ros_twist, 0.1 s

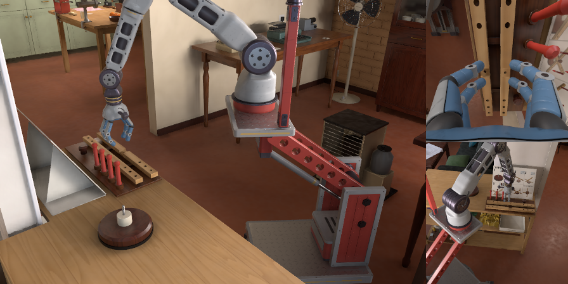R 754 0 859, 0 0 -100, 80 60 0, 43, tips 18 -29 146, 18 30 147, -18 30 147, -18 -30 146. Base. Camera 471 1413 1548, -6 -89 -45, -100 6 1

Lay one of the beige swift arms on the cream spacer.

twist: {linear: {x: 0.067, y: -0.216, z: -0.065}, angular: {x: 0.00, y: 0.00, z: 0.00}}
gripper: {position: 0.043}
thumb: {thumb_x: 0.000, thumb_y: 0.000, thumb_z: 0.000}
index: {index_x: 0.000, index_y: 0.000, index_z: 0.000}
middle: {middle_x: 0.000, middle_y: 0.000, middle_z: 0.000}
ring: {ring_x: 0.000, ring_y: 0.000, ring_z: 0.000}
cmd_vel: {linear: {x: 0.000, y: 0.000}, angular: {z: 0.00}}
